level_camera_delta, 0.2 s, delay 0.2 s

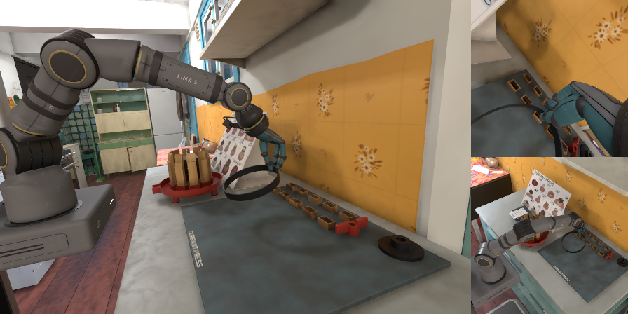R 90 159 593, 0 100 0, 90 0 44, 0, tips 13 33 104, 17 41 105, 5 42 105. Base. Camera 282, -2 20 98, 100 8 0

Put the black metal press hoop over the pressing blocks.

R450428569498531507500t505533480i498480488m500488493 B500500500
